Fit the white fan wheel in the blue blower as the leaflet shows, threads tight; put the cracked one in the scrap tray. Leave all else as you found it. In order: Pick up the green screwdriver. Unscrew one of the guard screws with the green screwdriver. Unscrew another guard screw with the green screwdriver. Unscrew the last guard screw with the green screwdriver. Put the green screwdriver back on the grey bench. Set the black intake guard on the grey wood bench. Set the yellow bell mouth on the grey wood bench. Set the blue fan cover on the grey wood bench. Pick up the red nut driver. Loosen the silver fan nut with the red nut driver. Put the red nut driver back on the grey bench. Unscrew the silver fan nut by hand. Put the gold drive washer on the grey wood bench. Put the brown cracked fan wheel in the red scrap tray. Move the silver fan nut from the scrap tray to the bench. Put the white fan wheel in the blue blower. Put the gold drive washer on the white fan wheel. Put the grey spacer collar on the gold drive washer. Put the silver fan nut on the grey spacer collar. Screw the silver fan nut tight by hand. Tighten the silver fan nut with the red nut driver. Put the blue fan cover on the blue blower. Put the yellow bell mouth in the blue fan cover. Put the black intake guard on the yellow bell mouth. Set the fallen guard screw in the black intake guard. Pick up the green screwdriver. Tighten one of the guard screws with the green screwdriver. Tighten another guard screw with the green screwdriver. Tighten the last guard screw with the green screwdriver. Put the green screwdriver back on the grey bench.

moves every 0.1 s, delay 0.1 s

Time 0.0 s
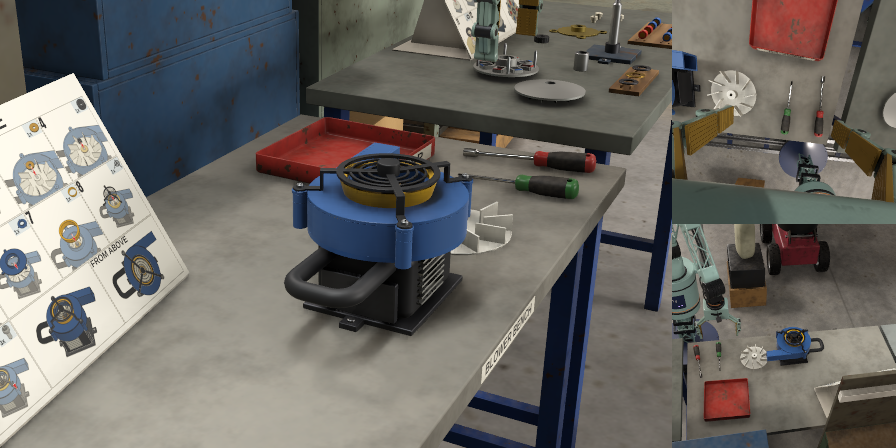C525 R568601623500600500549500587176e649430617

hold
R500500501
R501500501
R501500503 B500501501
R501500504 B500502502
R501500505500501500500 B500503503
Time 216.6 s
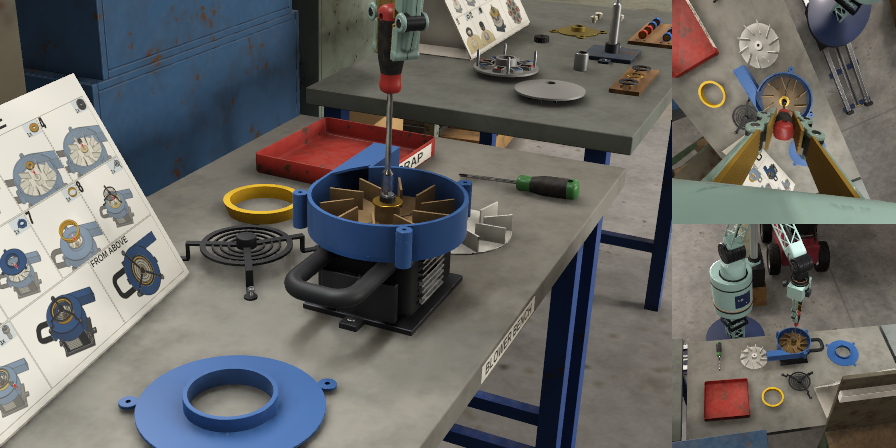C525 R518575532497600499546501411031e621429527

R499503500500475499500
R499503501500476499500
R500503501500476500500
R500503501500476500500
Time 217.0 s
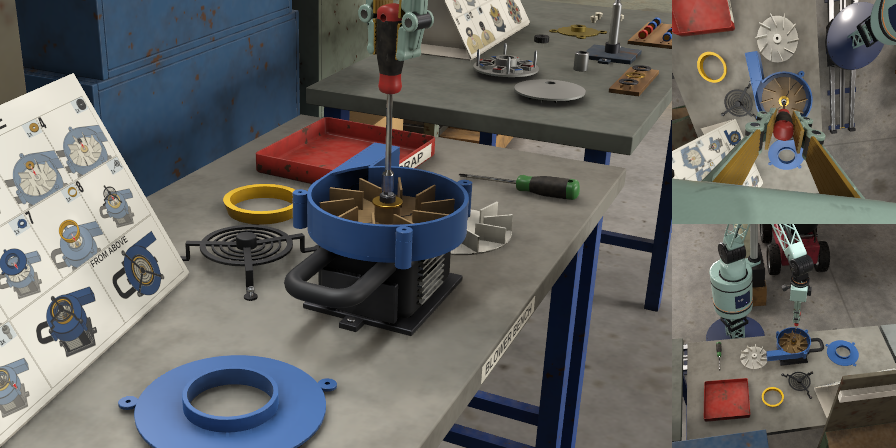C525 R517575533498600498574500432031e620430527

R499503500500476500500
R499503500500476500500
R500503501500476500500
R500503500500475500500
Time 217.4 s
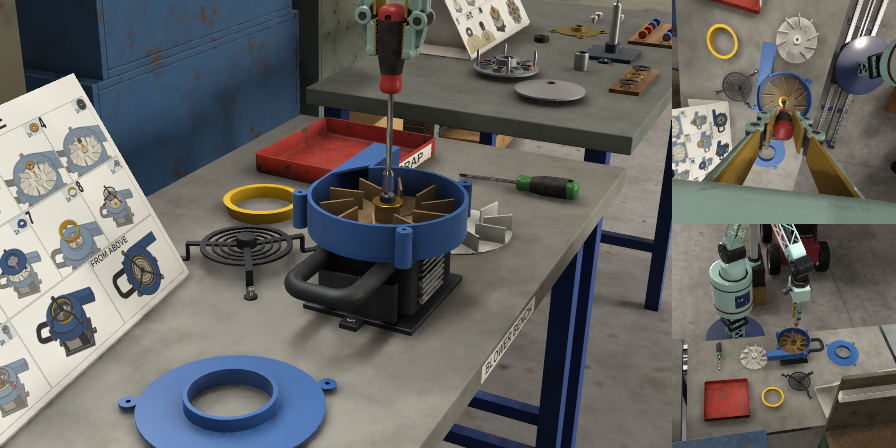C525 R517575533499600498592500461031e619430527

R500503500500475500500
R499503498500476500500
R499503498500476500500
R498503499499476500500
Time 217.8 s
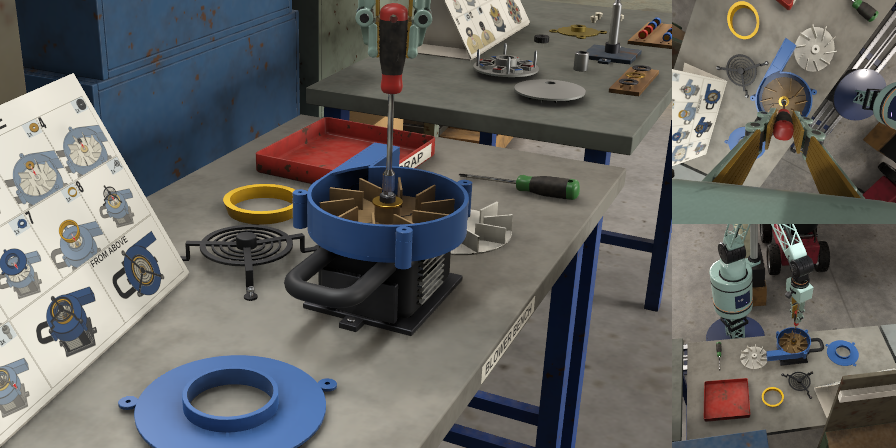C525 R517575533500600498600500496031e619430527

R497502500499476500500
R497500502499476500500
R499500502499475501500
R500500500500504500500
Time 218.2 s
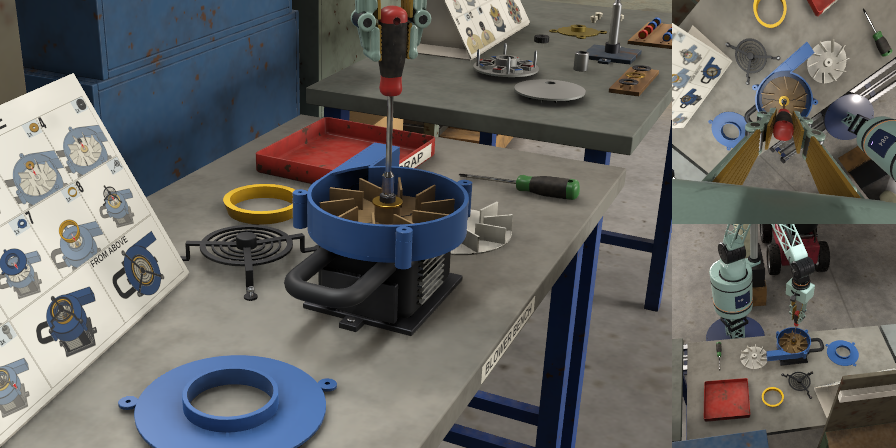C525 R516576533501600497596500529031e617431528

hold
hold
hold
hold
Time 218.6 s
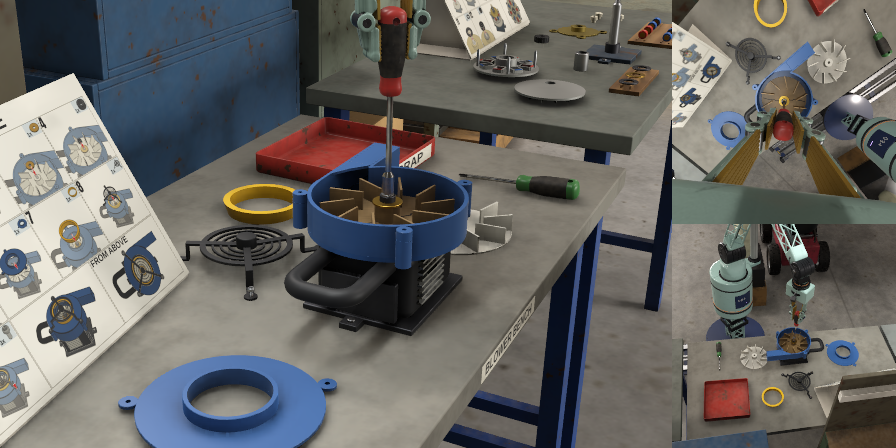C525 R516576533501600497597500525031e617431528

R501501500500500501500
R501502500500499501500
R501501500500494501500
R499501500500488500500
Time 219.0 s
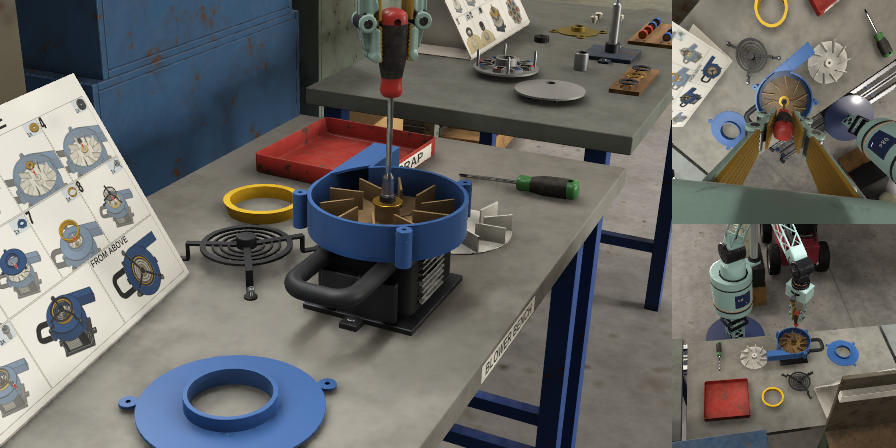C525 R517576533500600497597500526031e617431528

R499500500500481500500
R499500500500474501500
R499500499500465501500
R499500498500459501500
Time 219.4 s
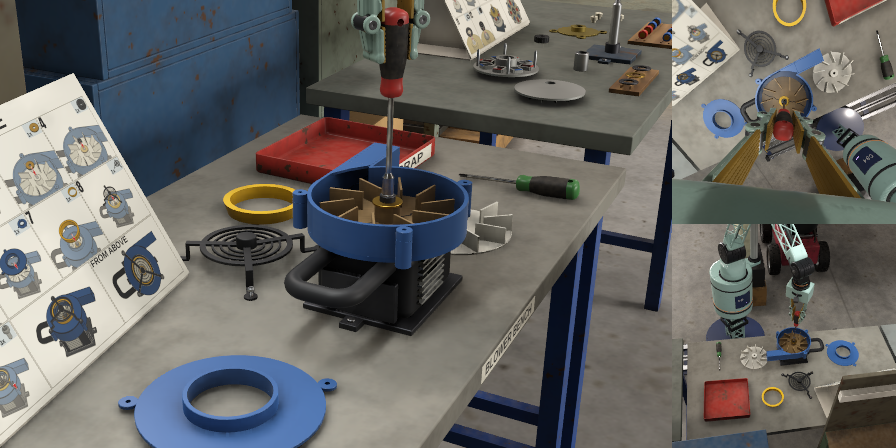C525 R516576533501600497587500549031e617431528

R498500498500457500500
R499500498500456501500
R500500498499456501500
R500500498499457501500
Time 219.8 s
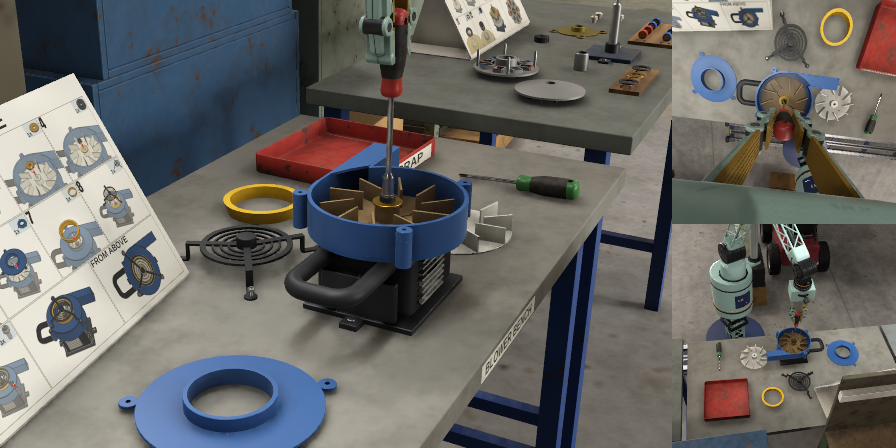C525 R516576532503600499542500591031e615432527

R500500498499457500500
R500500498499456500500
R501500498499456500500
R501500498499456500500
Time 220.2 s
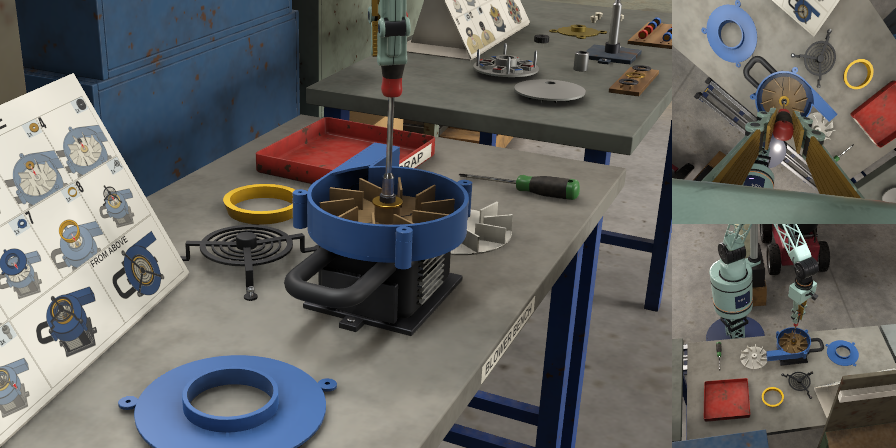C525 R516576532503600501480500598031e615432526

R501500498499457500500
R501500499499457500500
R501500499499457499500
R501500499499457499500
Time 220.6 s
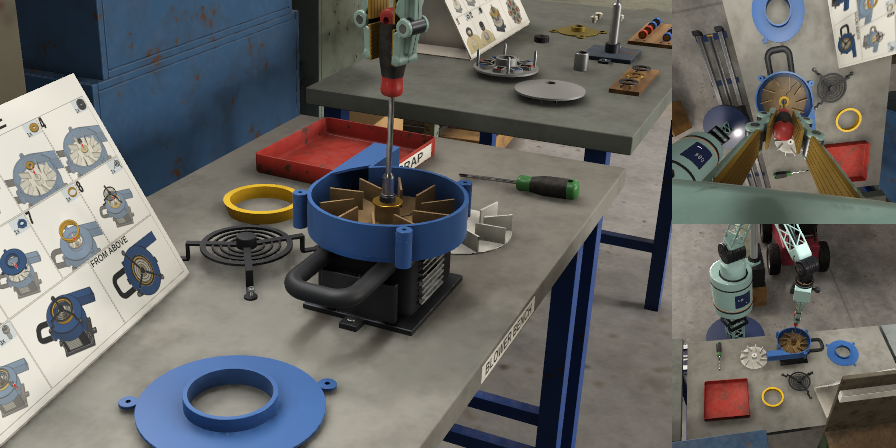C525 R516576531501600503426499567031e616432525

R502500499499457499500
R502500499499457500500
R502500499499458499500
R502500499500459499500
